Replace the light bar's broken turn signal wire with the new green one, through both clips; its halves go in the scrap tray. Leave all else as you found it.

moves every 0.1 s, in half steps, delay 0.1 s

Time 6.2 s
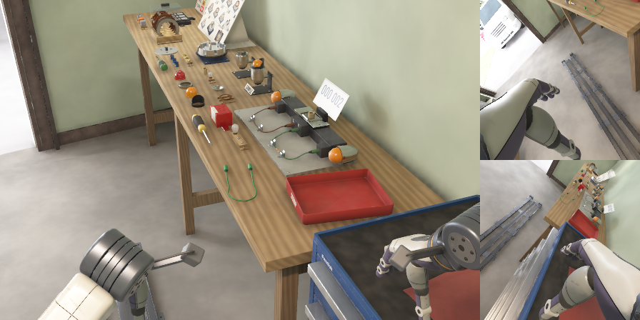C530 R562655408500600500470500595096t515488623i521606624m504606625r487607622l472604602e611638322 L453661406500600500530500405096t515512623i521394624m504394625r487393622l472396602e413652326

hold
R500496500 L500496500
R500486500e500486500 L500486500e500486500
R500472500e500470500 L500472500e500470500
R500456500e500456500 L500456500e500456500
R499444498e496450501 L499444498e504450499
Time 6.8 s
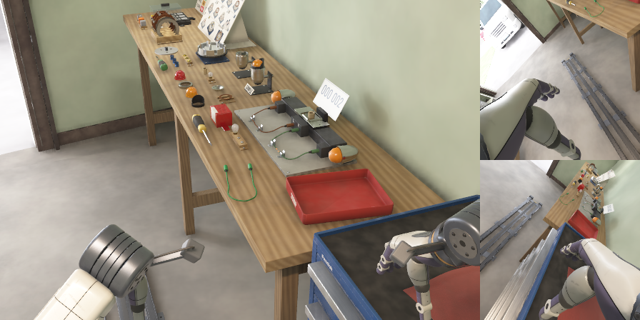C530 R562652409500600500470500595096t515488623i521606624m504606625r487607622l472604602e611636322 L453658406500600500530500405096t515512623i521394624m504394625r487393622l472396602e414649326

R500444500e496450501 L500444500e504450501
R500446500e496450501 L500446500e504450499
R500454500e500454500 L500454500e500454500
R500456500e500454500 L500456500e500454500
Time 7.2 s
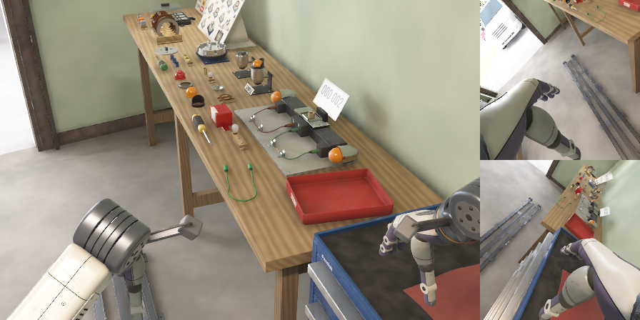C530 R562642408500600500470500595096t515488623i521606624m504606625r487607622l472604602e611626322 L453648406500600500530500405096t515512623i521394624m504394625r487393622l472396602e414640326

R500456500e502454499 L500456500e500454500
R500456500e500454500 L500454500e500454500
R500456500e500454500 L500454500e500454500
R500454500e500454500 L500454500e500456500
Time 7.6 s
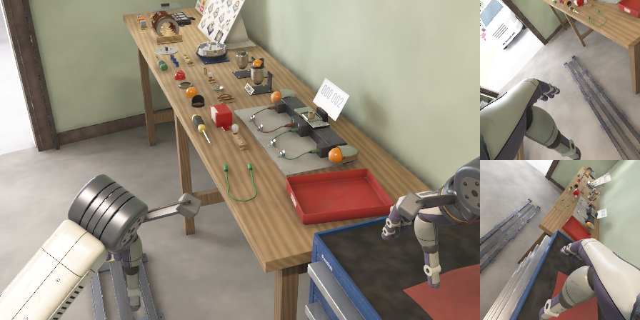C530 R561633408500600500470500595096t515488623i521606624m504606625r487607622l472604602e611618322 L453639406500600500530500405096t515512623i521394624m504394625r487393622l472396602e414631326

R500454500e500454500 L500456500e498456501
R500454500e500454500 L500456500e498454501
R500458500e503456501 L500458500e498454501
R500466500e506460500 L500464500e494458500
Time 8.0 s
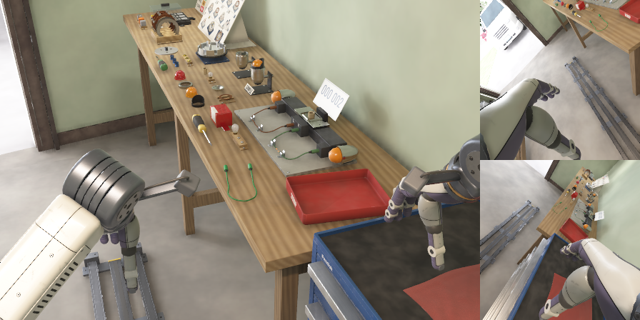C530 R561625408500600500470500595096t515488623i521606624m504606625r487607622l472604602e611609322 L453631406500600500530500405096t515512623i521394624m504394625r487393622l472396602e414622326

R500478500e506472500 L500478500e494472502
hold
hold
hold
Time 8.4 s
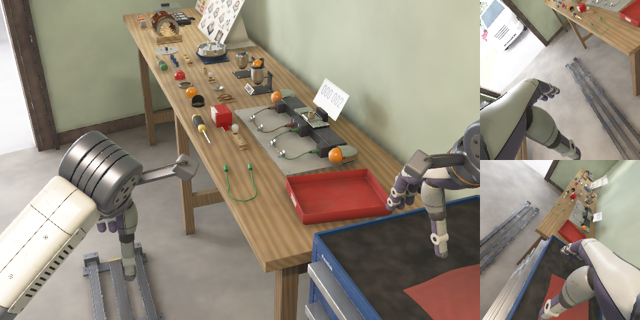C530 R562620408500600500470500595096t515488623i521606624m504606625r487607622l472604602e612603322 L453626406500600500530500405096t515512623i521394624m504394625r487393622l472396602e413617326

hold
hold
L500498500
Li499500500m500507500r500502500
Li497500500m500533494r500520501l501508504
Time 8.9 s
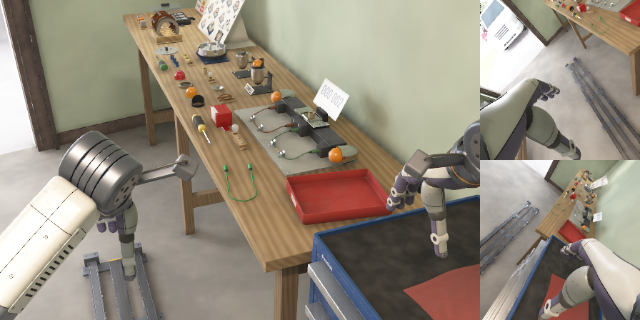C530 R562620408500600500470500595096t515488623i521606624m504606625r487607622l472604602e612603322 L453626406500600500530500405096t515512623i521394624m504394625r487393622l472396602e413617326

Li495500500m501555473r501551487l503537506
Li495500500m502550457r502562457l507561486
Lm502527461r502542447l506553460
Lr502515463l505526456
